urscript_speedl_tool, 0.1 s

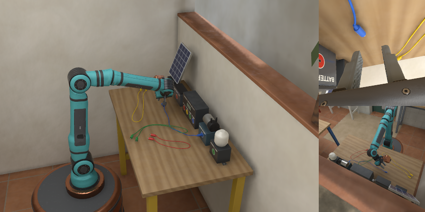R 11 1163 2016, -16 76 63, -97 0 -25, 31. Camera 1248, 0 52 85, 100 0 0

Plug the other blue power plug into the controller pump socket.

speedl(in_tool([0.020, -0.047, 0.153, -0.05, 0.38, -0.04]), a=5)
rq_move(182)
